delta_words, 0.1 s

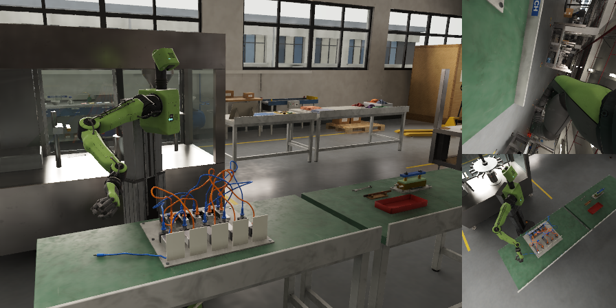R -496 560 1271, -61 47 -64, 75 9 -66, 9, tips 17 30 107, 18 64 108, 6 44 74, -10 40 66. Base. Camera 1629, 0 24 97, 100 -1 0

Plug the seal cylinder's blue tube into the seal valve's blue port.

R down 1 near 1 tipaway 0 close 1t500501499i500499499m500500500r500500500 B535498443
